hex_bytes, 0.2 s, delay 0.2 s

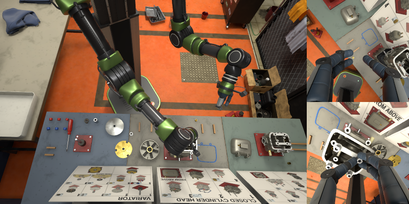R 170 830 160, 0 100 0, -83 0 -56, 0, tips 0 -9 145, 12 8 146, -12 8 146. L 369 768 331, 18 93 -32, -67 -12 -73, 21, tips 0 20 146, 12 -18 146, -12 -18 146. Base. Camera 1080, 4 91 41, 100 -4 0

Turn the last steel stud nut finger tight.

80D8018097FA801B63FF28008147F6800800800800800800800800800800800800D55800800800800800800800800800800800800
